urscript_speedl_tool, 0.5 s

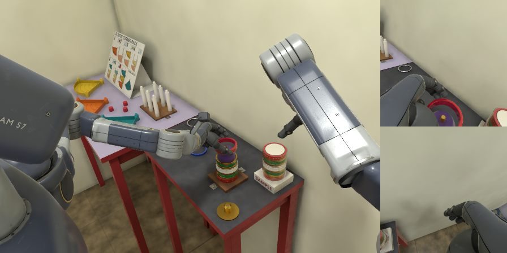R 214 399 507, -15 93 34, 96 21 -16, 96, tips 15 -12 123, 21 106 124, 4 106 125, -13 107 122, -28 104 102. L 47 563 735, 73 67 12, 9 8 -99, 65, tips 15 -5 124, 24 -84 126, 6 -87 126, -10 -41 63, -22 -40 57. Base. Camera 718, -7 55 83, 99 12 0

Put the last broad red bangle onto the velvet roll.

speedl(in_tool([0.000, 0.000, 0.000, 0.00, 0.00, 0.00]), a=5) # right
rq_move(0) # right
set_thumb([0.000, 0.000, 0.000]) # right
set_index([0.000, 0.000, 0.000]) # right
set_middle([0.000, 0.000, 0.000]) # right
set_ring([0.000, 0.000, 0.000]) # right
set_little([0.000, 0.000, 0.000]) # right
speedl(in_tool([-0.041, 0.003, 0.037, 0.00, 0.00, 0.00]), a=5) # left
rq_move(121) # left
set_thumb([0.000, -0.003, 0.000]) # left
set_index([0.000, 0.000, 0.000]) # left
set_middle([0.000, 0.000, 0.000]) # left
set_ring([0.000, 0.000, 0.000]) # left
set_little([0.000, 0.000, 0.000]) # left
set_base([0.000, 0.000, 0.000])
